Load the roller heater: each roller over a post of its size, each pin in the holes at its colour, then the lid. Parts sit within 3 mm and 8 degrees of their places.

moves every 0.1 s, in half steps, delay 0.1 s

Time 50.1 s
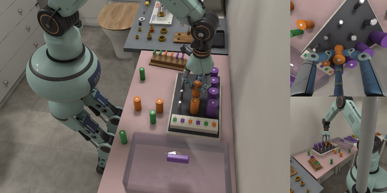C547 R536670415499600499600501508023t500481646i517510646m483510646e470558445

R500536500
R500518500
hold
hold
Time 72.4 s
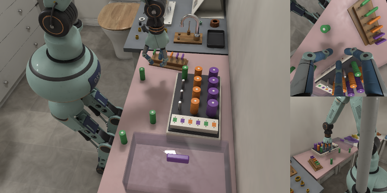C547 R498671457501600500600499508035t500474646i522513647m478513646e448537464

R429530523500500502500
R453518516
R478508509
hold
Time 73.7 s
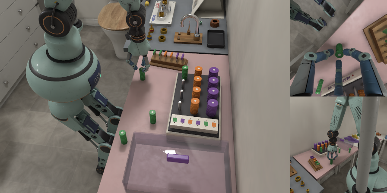C547 R481684463500600500600500508028t500478646i519510647m480512646e451539465

R500524500t500504500i495498500m503498500
R498510500t500504500i496498500m504498500
Rt500504500i496498500m504497500
Rt500501500i497498499m502498499
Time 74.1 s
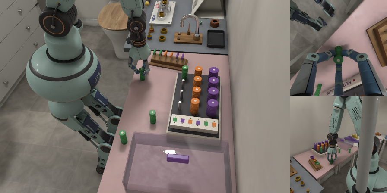C547 R481689463500600500600500508020t500482647i515509647m483510647e457543464

Rt500505498i492495496m507495496
Rt500509495i487493492m512493493
R502496498t500510495i487493492m513493493
R514472490
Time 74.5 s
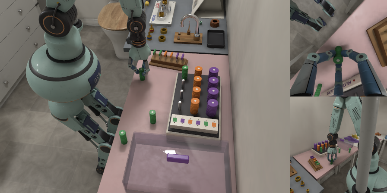C547 R481689463500600500600500508018t500483646i513508646m484509646e457543464

R530448481500502500500
R555442465500508500500
R573448449500516500500
R583452443500520500500
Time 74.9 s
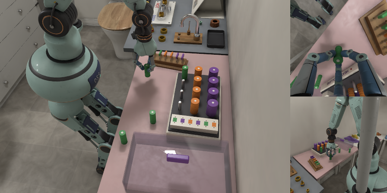C547 R490678457500600500600500503017t500483646i513508646m484509646e451539463

R583452443500522500500
R583450443498522500500
R583450443498520500500
R583452443498520500500
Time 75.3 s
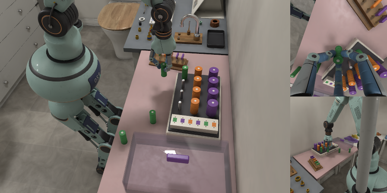C547 R508667444500600500599500487017t500483646i513508646m484509646e452540460

R578454446500520500500
R560464459500514500500
R541476472498510500500i489493494m513494493
R518490487
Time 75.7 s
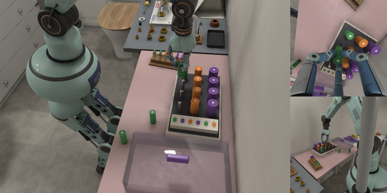C547 R523659434499600500597501475017t500483646i513508646m484509646e457544456

hold
R500500500500500498500
hold
hold
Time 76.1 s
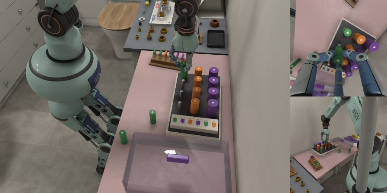C547 R525658433500600500596500473017t500483646i513507646m485509646e458545455

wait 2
R504522501500500502500
R506542501
R506542501
R502532500
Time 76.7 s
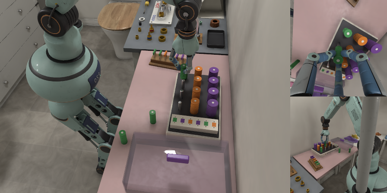C547 R525663433499600500596501473017t500483646i513507646m485509646e460547455

R498540500500500500500
R498550500
R500548500
R500534500
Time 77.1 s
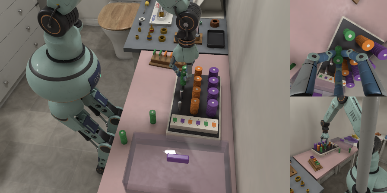C547 R525672433499600500596501473017t500483646i513507646m485509646e465551453

R500516500
R500506500
hold
hold
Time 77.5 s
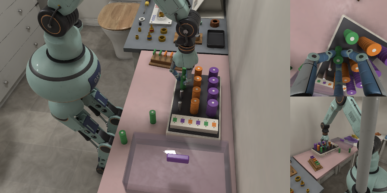C547 R525676433499600500596501473017t500483646i513507646m485509646e467553452

Rt500507497i491495496m509495496
R500498500t500502499i497498499m503498499
Rt500499500i501500500m499501500
Rt500497500i503501500m497502500
Rt500495500i504502500m496502500
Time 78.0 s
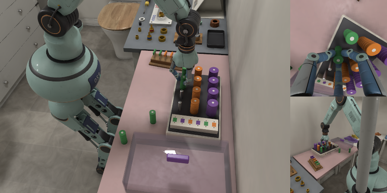C547 R525676433499600500596501473020t500482646i514508647m484510646e467553452

Rt500493500i508505500m494503500
Rt500495500i506504500m497502500
R500490500m498501500
R498460500
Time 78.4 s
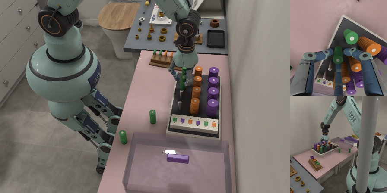C547 R525676433499600500596501473034t500475646i521512646m479512646e467553452

R491436492
R469438468
R446462446
R434500432
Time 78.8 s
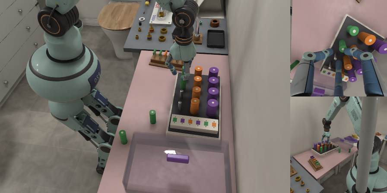C547 R522665430499600500596501474035t500475646i522513646m478513646e460547453

R429530427
R429542427500500500500
R429542427
R429540429
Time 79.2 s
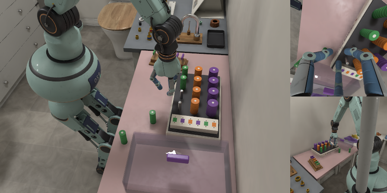C547 R505670413500600501596500474035t500475646i522513646m478513646e455545447

R436536437
R451528453
R469518468498500500500
R488506486
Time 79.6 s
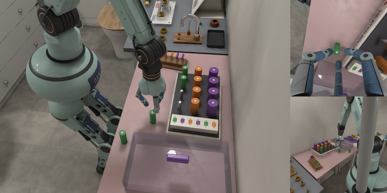C547 R493678400500600500596500474035t500475646i522513646m478513646e453547438

hold
hold
hold
hold
hold
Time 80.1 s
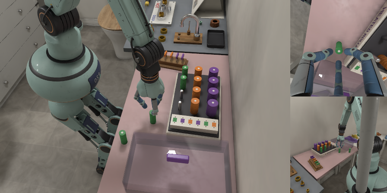C547 R492678399500600500596500474035t500475646i522513646m478513646e453547437

hold
R500524500t500504500i496498500m504498500
R500546502
R500550502t500504500i496498500
R500542500t500504500i496498500m504498500
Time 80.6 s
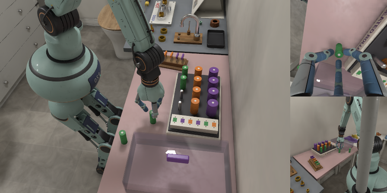C547 R492684399500600500596500474028t500478646i519511647m481511646e456550435

R500524500t500504500i496498500m504498500
R500510500t500504500i496497500m504498500
Rt500504500i496497500m504498500
Rt500501500i498499499m501499499
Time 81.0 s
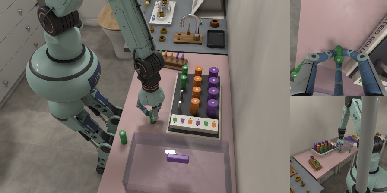C547 R492689399500600500596500474020t500482646i516509647m484509647e458553433

Rt500504498i493496496m506496497
Rt500508496i488494493m511493494
R502496502t500510495i486492492m514492492
R511470508i487493493
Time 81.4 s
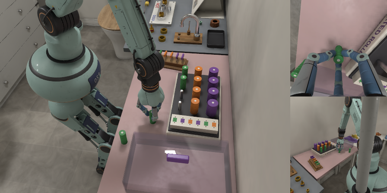C547 R492689399500600500596500473018t500483646i514508646m485508646e458553433

R526442516m513493493
R548430530
R566430541
R574434545
